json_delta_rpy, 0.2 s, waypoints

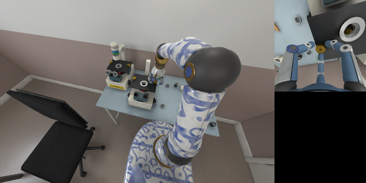R 475 112 189, 0 0 -100, 73 68 0, 35, tips 0 -26 146, 23 10 146, -20 15 146. Base. Camera 10 164 717, 55 11 -83, 19 -98 0

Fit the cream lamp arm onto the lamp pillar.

{"arm": {"position": {"x": 0.0, "y": -0.2, "z": 0.0}, "grip": 0.26, "thumb": {"thumb_x": 0.0, "thumb_y": 0.0, "thumb_z": 0.1}, "index": {"index_x": 0.1, "index_y": 1.9, "index_z": 0.2}, "middle": {"middle_x": -2.4, "middle_y": -1.4, "middle_z": 0.1}}, "base": {"forward": -0.1, "left": -0.1, "turn_left": 0.0}}
